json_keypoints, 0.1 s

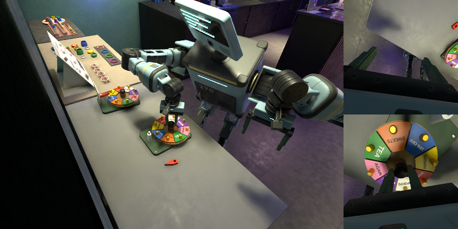R 432 -67 82, 0 0 -100, 49 -87 -1, 32. L 457 329 266, 0 0 -100, 0 -100 0, 110. Base. Camera 1009 329 740, -62 -43 -65, -60 80 5
{"right": {"points": [432.7, -67.6, 201.6, 419.5, -44.6, 81.7, 444.9, -89.6, 81.4]}, "left": {"points": [456.8, 328.6, 385.6, 456.9, 263.6, 265.6, 456.8, 393.6, 265.6]}, "base": [0.0, 0.0, 0.000]}

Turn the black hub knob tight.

{"right": {"points": [434.0, -67.5, 201.5, 434.0, -47.6, 81.6, 432.6, -87.1, 81.5]}, "left": {"points": [457.2, 328.6, 385.4, 457.3, 263.6, 265.4, 457.1, 393.6, 265.4]}, "base": [0.0, -0.1, 0.000]}
